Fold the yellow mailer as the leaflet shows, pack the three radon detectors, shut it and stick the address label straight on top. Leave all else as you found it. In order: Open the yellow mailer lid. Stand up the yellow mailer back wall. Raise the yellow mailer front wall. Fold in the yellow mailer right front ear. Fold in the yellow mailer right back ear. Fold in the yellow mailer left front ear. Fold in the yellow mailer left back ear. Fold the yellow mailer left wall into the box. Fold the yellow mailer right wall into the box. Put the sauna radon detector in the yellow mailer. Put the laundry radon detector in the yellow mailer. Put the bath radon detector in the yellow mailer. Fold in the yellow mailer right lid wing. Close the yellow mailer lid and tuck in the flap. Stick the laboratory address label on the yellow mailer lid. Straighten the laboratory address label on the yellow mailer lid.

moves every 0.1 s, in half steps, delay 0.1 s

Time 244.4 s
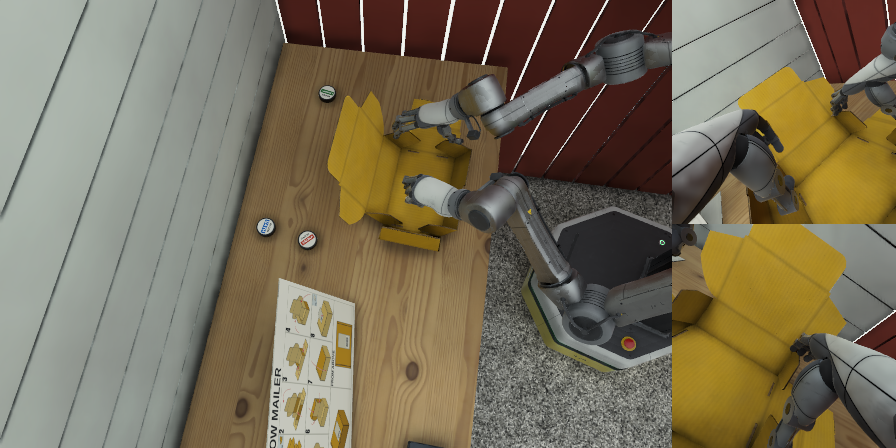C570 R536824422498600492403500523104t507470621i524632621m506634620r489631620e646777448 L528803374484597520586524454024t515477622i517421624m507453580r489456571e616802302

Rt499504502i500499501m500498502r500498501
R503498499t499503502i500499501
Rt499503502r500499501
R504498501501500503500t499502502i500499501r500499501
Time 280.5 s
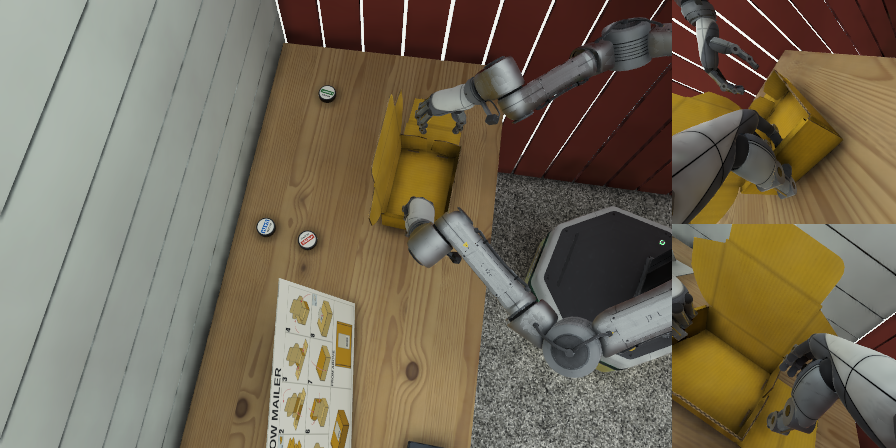C570 R543813424498600492402499518063t512511634i525591636m506590635r489591631e650778456 L523833368470595510477503403000t518462621i523441621m507450565r489453561e594773282

Lt502481494r500500499
Lt502481493
Lt502483494i499511494
L504536495t501487496i498508496
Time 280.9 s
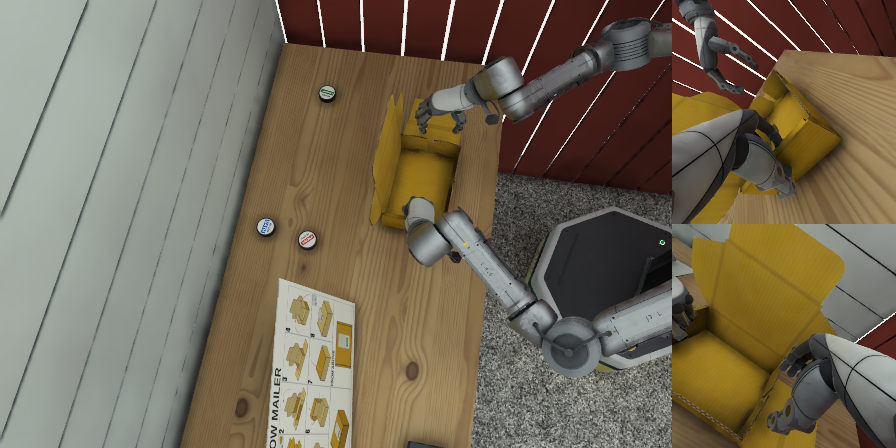C570 R543813424498600492402499518063t512511634i525591636m506590635r489591631e650778456 L523833368470595510477503403000t518462621i523442621m507451565r489453560e594773282

L504538495t501490498i498505498
Lt501492498i499503499
Lt501493499i500502500
Lt501494499i500501500
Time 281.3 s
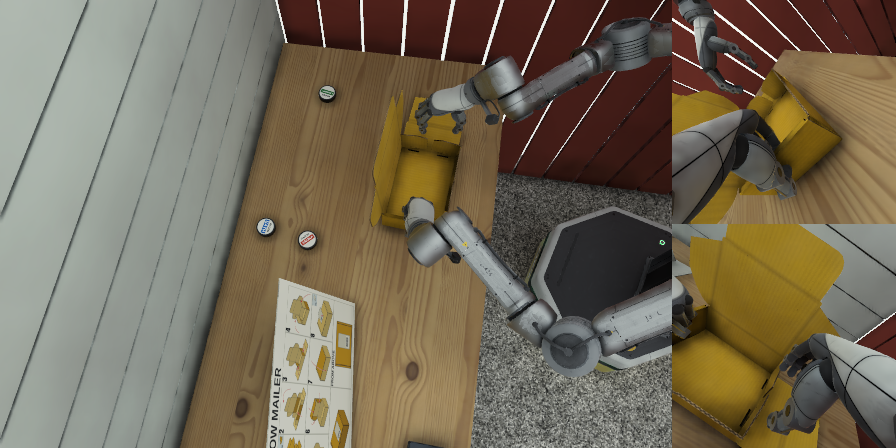C570 R543813424498600492402499518063t512511634i525591636m506590635r489591631e650778456 L523833368470595510476503403000t518463621i520442621m507451564r489453560e594773282

Li500500501r500500501
Lt501495499m500501505
Lm500501506r500501502
Li500499500m500501507r500501502
R499502502 L504534499t501496500r500501502
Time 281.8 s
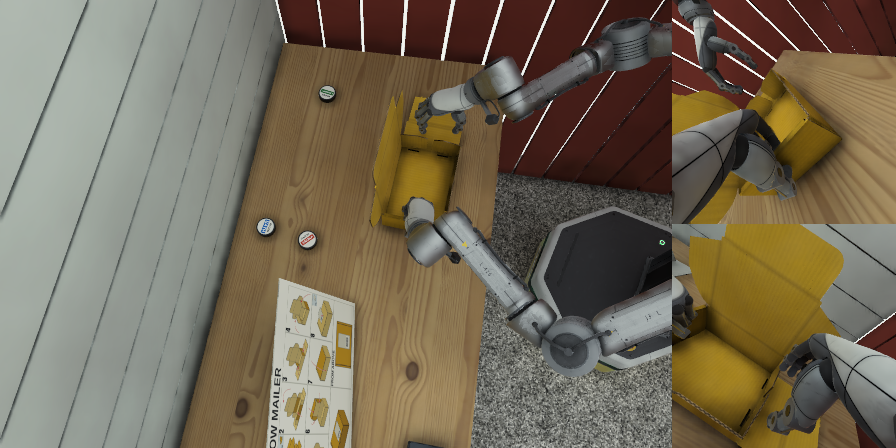C570 R543813424498600492402499518063t512511634i525591636m506590635r489591631e650778456 L523833368470595510476503403001t517463622i520441622m507451564r489454562e594773282

R501502504 L506534502m500501508r500501502 B500501501
R503502509 L507534504 B500503502
R505502512500502500500 L508534509499502497500m500501508 B500504502
R506502514 L509534511m500501509r500500501 B500505503
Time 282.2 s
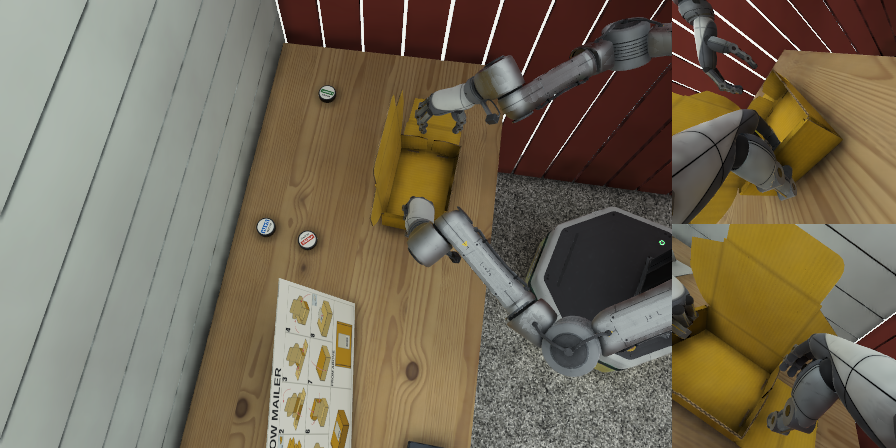C570 R543813424498600492402499517063t512511634i525591636m506590635r489591631e650778457 L523833368470595510476503403001t517463622i520440622m507452564r489455564e593774282

R507502519 L510534516499502497500 B500506503
R510502522500502500500 L511534518 B500507504
R511502525e512500521 L512534521501502498500 B500507505
R512502527500502500500e514500523 L513534525501504498500 B501508505
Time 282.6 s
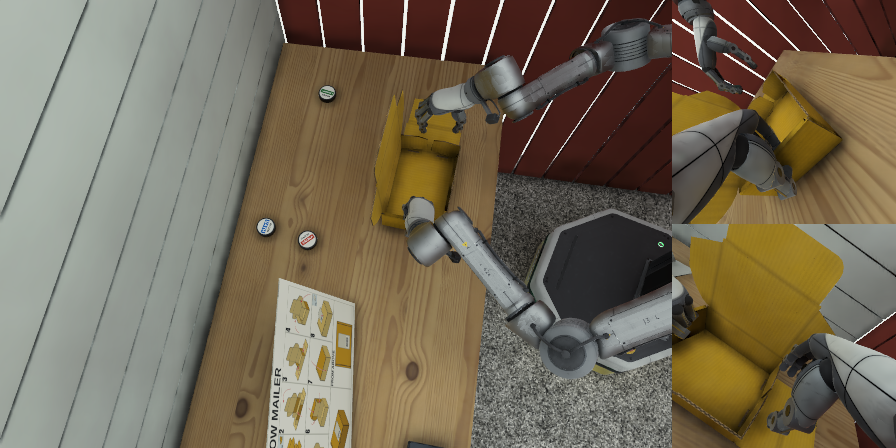C570 R544813424497600492402499518063t512511634i525591636m506590635r489591631e650779457 L524833368470595510476503403001t517463622i520440622m507452565r489455565e592774281

R513502531500502500500e515502524 L514534530499504497500 B501509506
R514504534 L515534532 B500511506
R516502537501502498500 L516534537499502497500 B500511507
R518502537501504498500 L517534539499504497500 B500512507
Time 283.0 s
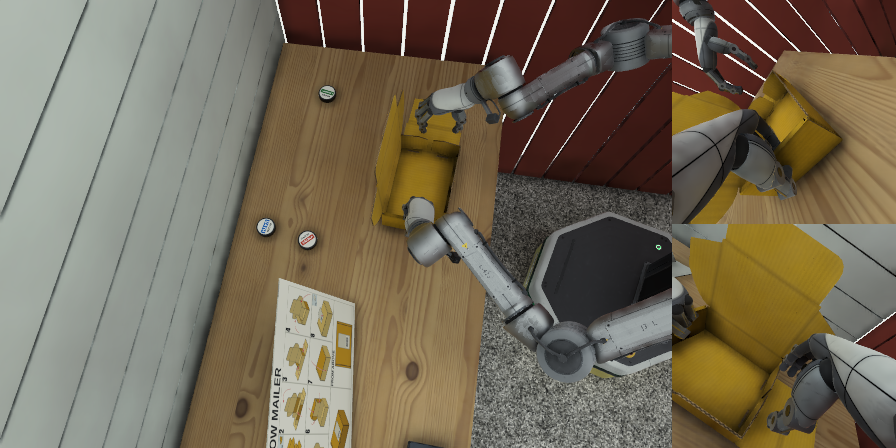C570 R544812425497600492402499517063t512511634i525591636m506590635r489591631e650780457 L524833368470595510476503403001t517463622i520440622m507452565r489455565e591776279

R518502542500504500500 L518534542499504497500 B500513508
R519504544500504500500 L519534544499504497500r500500501 B500514508
R521502545500504500500 L521534547499504497500 B501514509
R523504547500504500500 L520534548499504497500 B501515509
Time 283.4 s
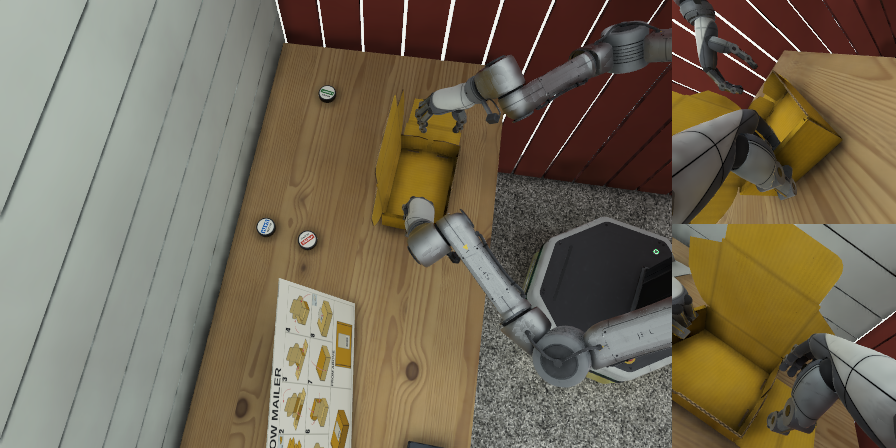C570 R544812425497600492402499518063t512511634i525591636m506590635r489591631e651781456 L524833368470595510476503403001t517463622i520440622m507452565r489455565e589777277

R523502552500504500500 L521534551499504497500 B501515509
R523504552501504498500 L521534553499504497500 B500516509
R523502553501504498500 L522534555498504499500 B500516510
R525504554e530496537 L522534557498506499500 B500517511
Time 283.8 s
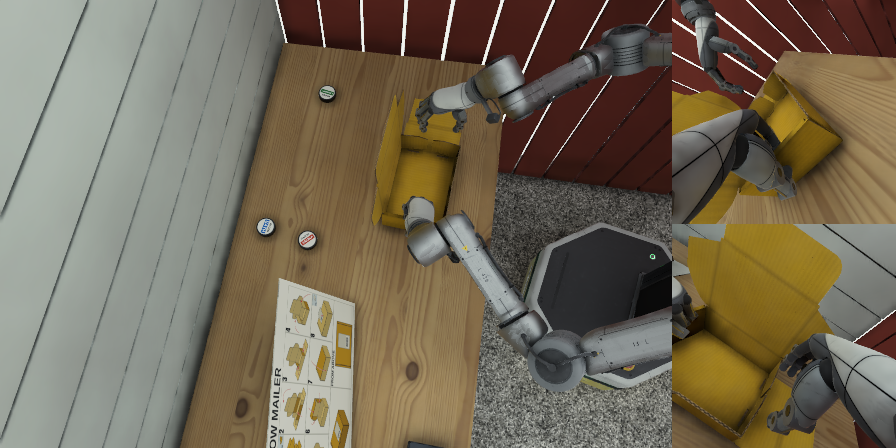C570 R544813425497600492402499518063t512511634i525591636m506590635r489591631e651782455 L524833368470595510476503403001t517463622i520440622m507452565r489455566e587778275

R527502555500504500500e534496538 L523534558499506497500 B501517511
R491502489500500500500e491502489 L494502486500498500500 B500496497
R480502464
hold
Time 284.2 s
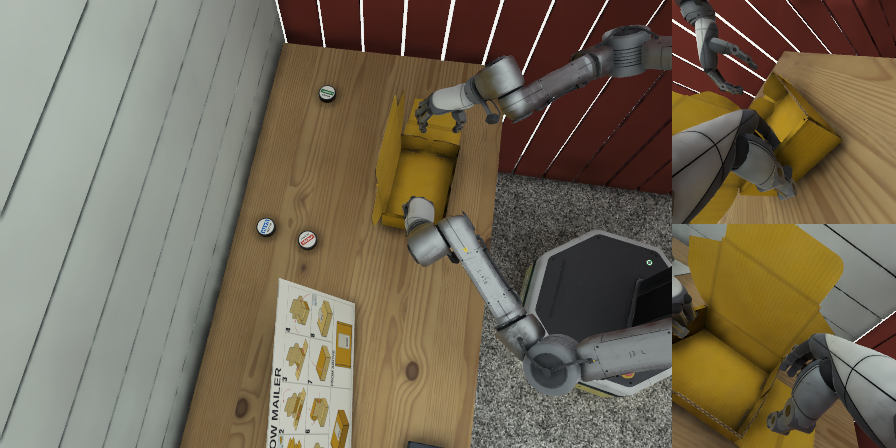C570 R542813423498600492402499518063t512511634i525591636m506590635r489591631e651782455 L522832367470595511476504403000t518461622i519438623m507452569r489455566e587778275

hold
hold
Lt500497499i500502500
hold
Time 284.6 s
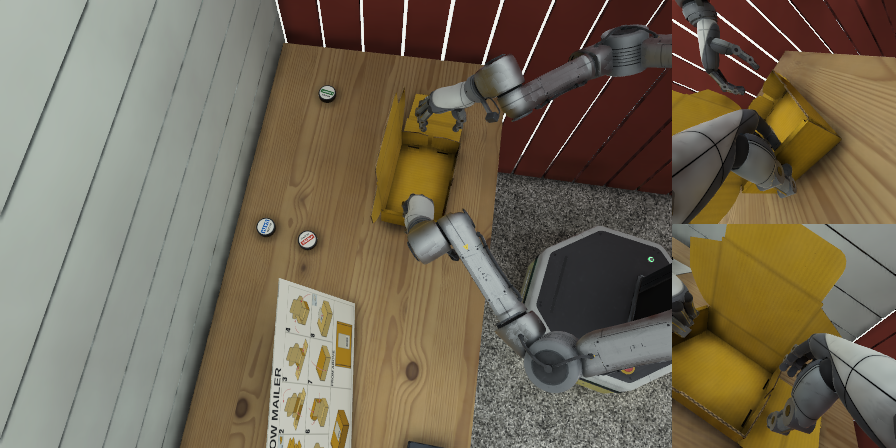C570 R543813425497600492402499518063t512511634i525591636m506590635r489591631e651782455 L523832368470595511476503403000t518460622i519437623m507453570r489455566e587778275

hold
Li500503499
hold
L501500498500500500500
